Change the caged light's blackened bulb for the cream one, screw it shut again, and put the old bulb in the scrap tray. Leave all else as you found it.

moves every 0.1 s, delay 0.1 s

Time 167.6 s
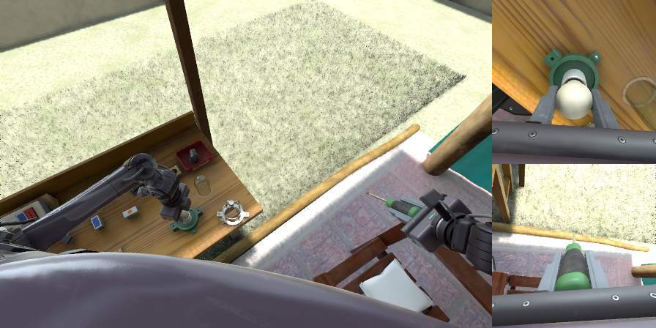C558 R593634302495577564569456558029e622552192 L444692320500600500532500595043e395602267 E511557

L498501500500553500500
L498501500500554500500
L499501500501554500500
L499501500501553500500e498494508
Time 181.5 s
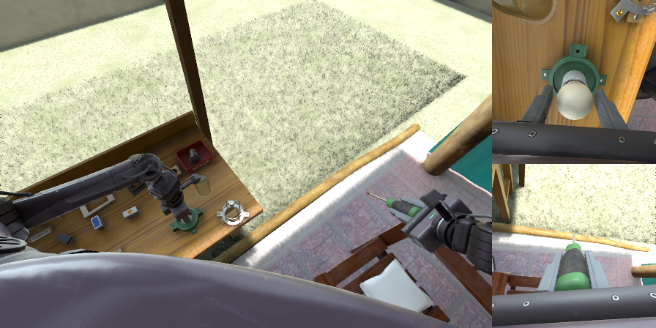C558 R593634302495577564569456558029e622552191 L444693320500600500564500423057e391593276 E511557

L499500499500487500500
hold
hold
hold
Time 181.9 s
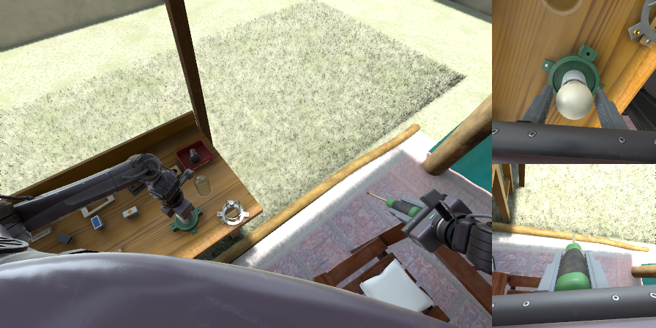C558 R593634302495577564569456558029e622552191 L444693320500600500581500442057e391594275 E511557

L500489500500500500536
L501477500
L502469501
L503467503501500501500
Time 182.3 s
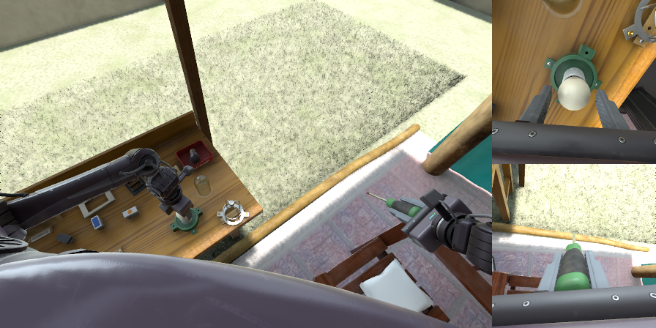C558 R593634302495577564569456558029e622552191 L445685320500600500581500442074e389592276 E511557

L505475508504495500500
L507487513508490499500
L508496515510488498500
L509499518510487497500
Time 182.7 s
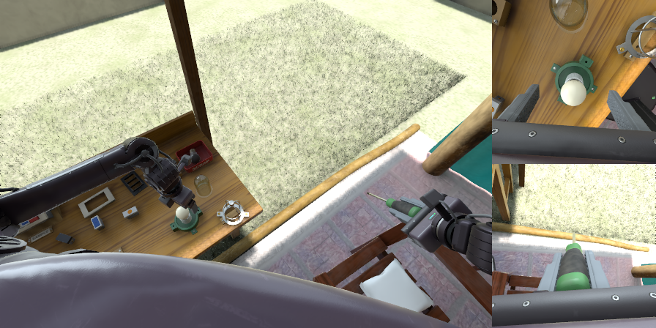C558 R593634302495577564569456558029e622552191 L447678325500600508587504450093e388590276 E511557

L509499519510487497500
L510499519510488497500e503508495
L510499519510488496500
L510499519510488496500
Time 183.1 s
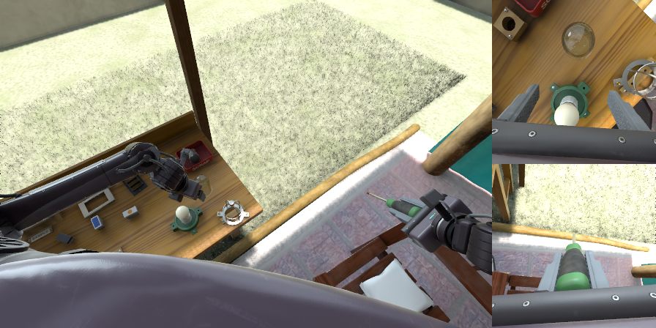C558 R593634302495577564569456558029e622552191 L452677333502597523595505469093e389592274 E511557

L509498519510488496500
L508498517510489495500
L506499513508492496500
L504499508505495497500
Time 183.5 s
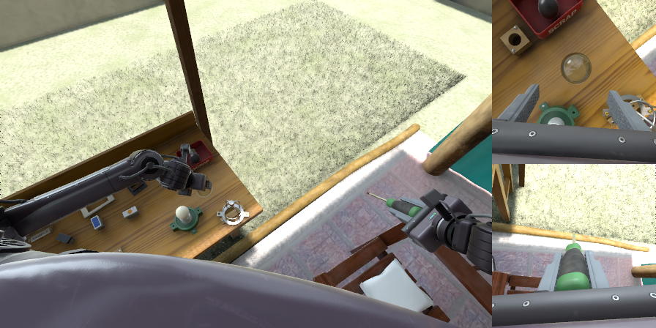C558 R593634302495577564569456558029e622552191 L456677342503592538599502488093e390594272 E511557

L502499504503497498500
hold
hold
L500510504
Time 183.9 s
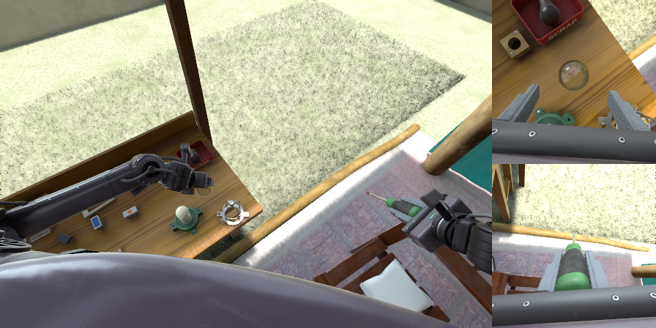C558 R593634302495577564569456558029e622552191 L457677343504591541600500490093e390594272 E511557

L500521508500500500495
L500527511
L500529513
L500528512500500500495
